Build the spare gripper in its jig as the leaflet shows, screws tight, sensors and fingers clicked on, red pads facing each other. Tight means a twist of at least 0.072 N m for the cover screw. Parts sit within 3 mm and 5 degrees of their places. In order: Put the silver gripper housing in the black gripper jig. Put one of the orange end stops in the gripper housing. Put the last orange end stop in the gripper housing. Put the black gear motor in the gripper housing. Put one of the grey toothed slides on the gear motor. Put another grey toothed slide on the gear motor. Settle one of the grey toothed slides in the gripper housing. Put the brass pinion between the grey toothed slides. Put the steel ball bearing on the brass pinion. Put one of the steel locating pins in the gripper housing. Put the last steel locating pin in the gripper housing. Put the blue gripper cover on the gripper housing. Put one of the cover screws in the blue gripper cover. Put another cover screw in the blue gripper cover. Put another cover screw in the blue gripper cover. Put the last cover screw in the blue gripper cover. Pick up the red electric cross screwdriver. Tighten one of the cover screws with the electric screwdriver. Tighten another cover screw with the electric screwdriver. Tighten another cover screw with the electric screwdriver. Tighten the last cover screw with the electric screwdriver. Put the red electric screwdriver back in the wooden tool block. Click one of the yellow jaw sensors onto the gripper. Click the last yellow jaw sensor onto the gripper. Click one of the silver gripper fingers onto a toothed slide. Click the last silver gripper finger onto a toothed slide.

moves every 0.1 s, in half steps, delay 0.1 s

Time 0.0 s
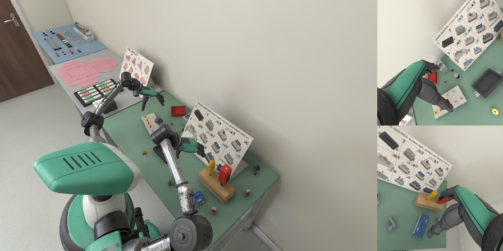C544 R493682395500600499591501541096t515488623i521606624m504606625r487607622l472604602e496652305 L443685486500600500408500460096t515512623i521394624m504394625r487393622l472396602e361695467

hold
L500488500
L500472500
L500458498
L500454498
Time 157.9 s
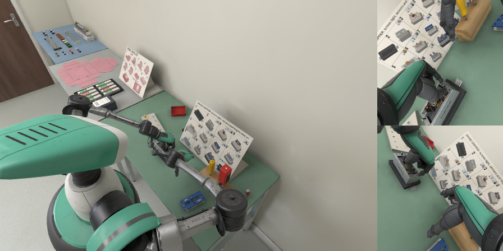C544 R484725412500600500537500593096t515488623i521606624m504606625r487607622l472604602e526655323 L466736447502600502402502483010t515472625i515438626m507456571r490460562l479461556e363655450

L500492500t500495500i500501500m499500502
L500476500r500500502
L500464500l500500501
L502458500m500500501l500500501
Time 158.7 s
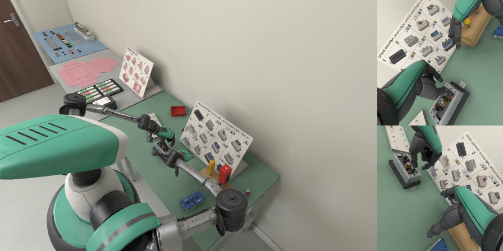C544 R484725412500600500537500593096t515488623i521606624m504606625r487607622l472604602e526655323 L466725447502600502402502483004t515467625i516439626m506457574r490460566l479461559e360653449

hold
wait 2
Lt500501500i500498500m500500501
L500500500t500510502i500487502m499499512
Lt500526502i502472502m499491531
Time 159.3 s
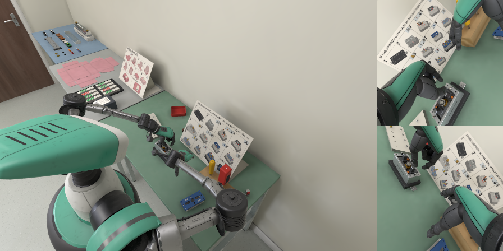C544 R484725412500600500537500593096t515488623i521606624m504606625r487607622l472604602e526655323 L466724447502600502402502483008t515469625i516435626m506457577r490460566l479461559e360653449

Lt500538499i505463499m498462546
Lt500535496i505469496m501441537
Lt500522496i503482496m501454518
Li504493498m502470503
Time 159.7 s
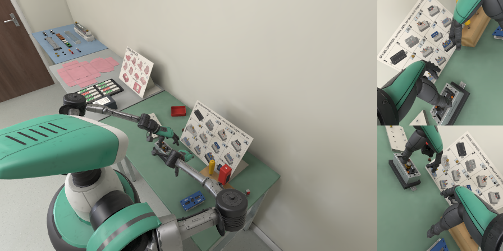C544 R484725412500600500537500593096t515488623i521606624m504606625r487607622l472604602e526655323 L466725447502600502402502483086t515507624i520398625m505412625r490460566l479461559e360653449

hold
hold
hold
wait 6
R514484494
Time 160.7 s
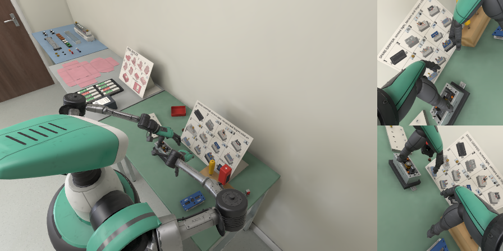C544 R484725412500600500537500593096t515488623i521606624m504606625r487607622l472604602e526655323 L466725447502600502402502483096t515512623i524395624m507394626r490460566l479461559e360653449

R530468486
R546450478
R560436471 L502500496t500492501i500507501m500503499
R572422465 L510504480500510500500t500487501i500513501m500508499
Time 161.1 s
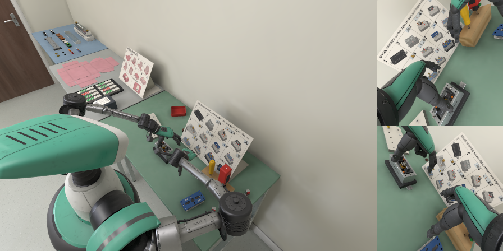C544 R490719410500600500537500593096t515488623i521606624m504606625r487607622l472604602e528651318 L466725447502600502402502483096t515512623i524395624m507394626r490460566l479461559e360653449

R574418463 L522510458500522502500t500485501i500514501m500511500
R570422465 L533516432500534502500t500493500i500506500m500513500e544504516
R566430469 L543520412500544502500t500497500m500502500e562504519
R556442475 L551524397500554500500t500492500i500504500m500503500r500500498l500499499
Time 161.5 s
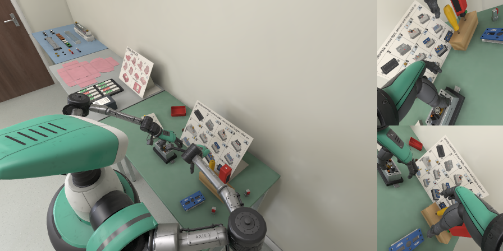C544 R507701401500600500537500593096t515488623i521606624m504606625r487607622l472604602e531641298 L472727436501600502400501502075t515498624i523409625m507407625r490460566l479461559e369654452

R544454480 L555526389500558500500t500498500i500502500m500503500r499500500l500500501
R534464486 L557526385500558502500t500495500i500502500r500500499l500499500
R524474490 L557526385500558502500t500503500i500499500r500500501l500500501
R512486494 L555526385498558502500
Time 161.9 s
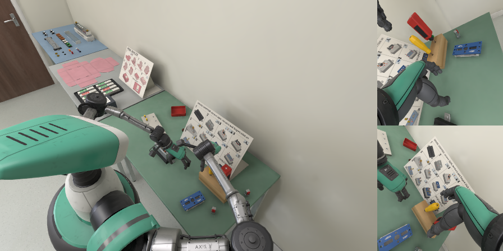C544 R516691398500600500537500593096t515488623i521606624m504606625r487607622l472604602e531638292 L483733412501600502410500543068t515493624i523411625m506410625r490460565l479461559e391658454

R504494498 L555526387498556500500e616520479
L551524395498554500500
L545522406500548500500
L537524422500540500500
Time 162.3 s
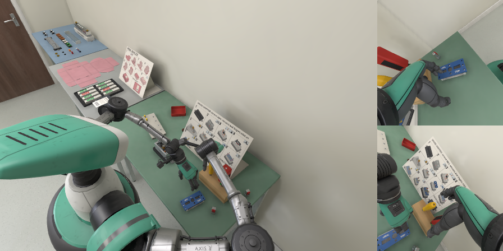C544 R517690397500600500537500593096t515488623i521606624m504606625r487607622l472604602e531638292 L494739389500600501435499576071t515496624i523410625m506410625r490460566l479461560e415663448

L529524442498530500500
L516528468498518500500
L506530488
L500520498
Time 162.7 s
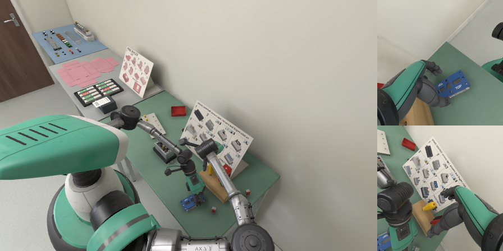C544 R517690397500600500537500593096t515488623i521606624m504606625r487607622l472604602e531638292 L500743378499600500451500587071t515496624i523410625m506410625r490460566l479461560e423668442

hold
hold
hold
L496502500
